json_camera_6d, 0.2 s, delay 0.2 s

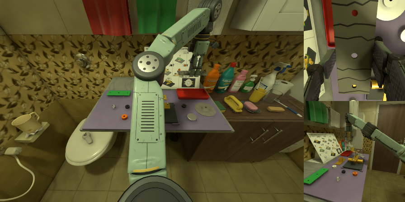R 222 -165 554, 0 77 64, -1 64 -77, 55. Base. Camera 439, 0 -76 -65
{"arm": {"position": [0.222, -0.165, 0.554], "rotation": [1.000, 0.005, -0.007, -0.009, 0.638, -0.770], "gripper": 0.055}, "base": [0.000, 0.000, 0.000]}

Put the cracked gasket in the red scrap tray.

{"arm": {"position": [0.270, -0.131, 0.628], "rotation": [1.000, 0.004, -0.008, -0.009, 0.648, -0.762], "gripper": 0.039}, "base": [0.000, 0.000, 0.000]}
